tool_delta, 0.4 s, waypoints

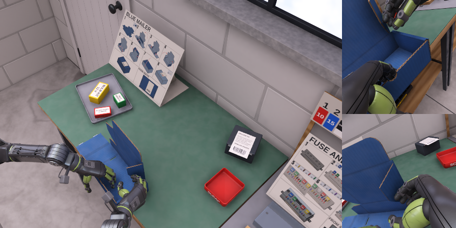R -155 1040 545, -38 50 78, 89 -1 45, 31, tips 15 23 125, 21 69 125, 4 70 126, -12 71 122, -28 73 110. L -273 1143 574, 11 97 -22, -97 5 -24, 75, tips 14 -2 124, 21 -92 126, 4 -91 125, -12 -93 122, -28 -94 108. Base. Camera 2012, 0 77 64, 100 0 0

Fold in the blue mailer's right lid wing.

R517517529471500517501t500500500i500500500m500499500l500500500 L498504512494502500499t500500500i500500500m499502502r500499500l500500500 B501500500
